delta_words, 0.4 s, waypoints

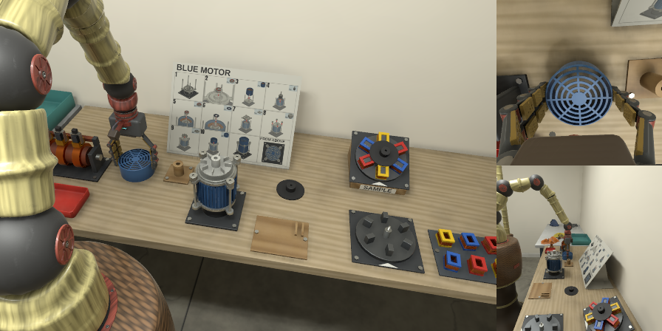R -323 777 879, 0 100 0, 98 0 -18, 105. Base. Camera 1614, 3 66 75, 100 -4 0

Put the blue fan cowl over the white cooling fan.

R right 2 up 155 near 2 tipaway 0 close 10 B500500500
